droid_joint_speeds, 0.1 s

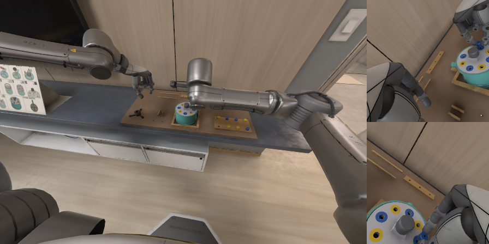R joints 79 31 -66 116 48 -102 94, 614 34 114, 2 0 -100, 100 -3 2, 3, tips 16 37 134, 17 63 135, 7 48 71, -11 46 63. L joints 112 86 -110 128 83 -39 38, 596 260 169, 0 0 -100, -85 52 0, 19, tips 14 -26 134, 16 -75 135, 7 -47 80, -11 -43 72. Torso joints 540. Base. Head 9 45. Camera 136 14 480, 69 11 -71, 15 -99 0

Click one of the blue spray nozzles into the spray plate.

[0.00, 0.00, 0.00, 0.00, 0.00, 0.00, 0.00, 1.00, 0.000, 0.000, 0.000, 0.000, 0.000, 0.000, 0.003, 0.000, 0.013, 0.000, 0.000, 0.000, 0.00, 0.00, 0.00, 0.00, 0.00, 0.00, 0.00, 0.82, 0.000, 0.000, 0.000, 0.000, 0.000, 0.000, 0.000, 0.000, 0.000, 0.000, 0.000, 0.000, 0.000, 0.000, 0.000, 0.00, 0.00, 0.00]
